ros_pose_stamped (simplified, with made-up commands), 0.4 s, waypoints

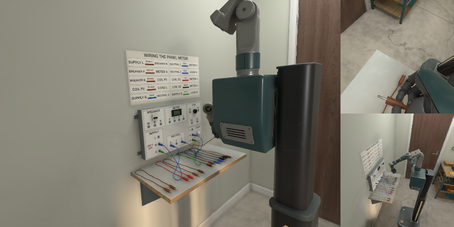R 437 -374 123, 43 -26 -87, -90 -10 -41, 1, tips 18 35 105, 19 57 107, 7 45 62, -10 43 56, -22 42 51. Base. Camera -235 580 474, 76 -63 -15, -64 -76 -6
pose: {position: {x: 0.4368, y: -0.3738, z: 0.1232}, orientation: {x: -0.697, y: 0.668, z: -0.254, w: 0.054}}
gripper: {position: 0.0010}
thumb: {thumb_x: 0.0180, thumb_y: 0.0351, thumb_z: 0.1054}
index: {index_x: 0.0185, index_y: 0.0570, index_z: 0.1073}
middle: {middle_x: 0.0066, middle_y: 0.0454, middle_z: 0.0623}
ring: {ring_x: -0.0100, ring_y: 0.0430, ring_z: 0.0557}
little: {little_x: -0.0219, little_y: 0.0417, little_z: 0.0511}
base: {forward: 0.0000, left: 0.0000, turn_left: 0.000}

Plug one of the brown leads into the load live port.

pose: {position: {x: 0.4740, y: -0.3486, z: 0.1377}, orientation: {x: -0.826, y: 0.492, z: -0.258, w: 0.096}}
gripper: {position: 0.0000}
thumb: {thumb_x: 0.0195, thumb_y: 0.0443, thumb_z: 0.1006}
index: {index_x: 0.0206, index_y: 0.0473, index_z: 0.1024}
middle: {middle_x: 0.0066, middle_y: 0.0454, middle_z: 0.0622}
ring: {ring_x: -0.0101, ring_y: 0.0433, ring_z: 0.0554}
little: {little_x: -0.0215, little_y: 0.0417, little_z: 0.0512}
